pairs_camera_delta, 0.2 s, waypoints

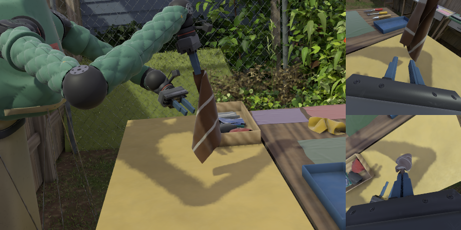R 85 -153 1607, 30 93 19, -28 28 -92, 2. L 58 -16 1762, 60 59 -54, -76 23 -60, 28. Base. Camera 679, -8 -96 -27

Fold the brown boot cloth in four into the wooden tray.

R: position x=+1 y=-1 z=+5 rotation rx=+0.7 ry=+7.7 rz=+2.2 grip=-1 | L: position x=+2 y=-2 z=-9 rotation rx=-0.7 ry=-3.0 rz=-1.1 | base forward=+0 left=+0 turn_left=+0.0
